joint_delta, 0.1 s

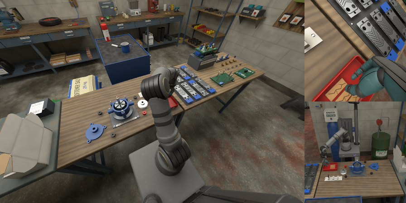R joints -7 38 -51 96 31 61 37, 435 -206 72, 0 57 -82, -1 -82 -57, 7, tips 13 25 105, 13 53 106, 6 37 62. Torso joints 513. Base. Camera 7 124 660, 56 -28 -78, -45 -89 0

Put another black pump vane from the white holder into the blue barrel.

R361615420379405449696501t500500500i500500500m500500500 B500500500
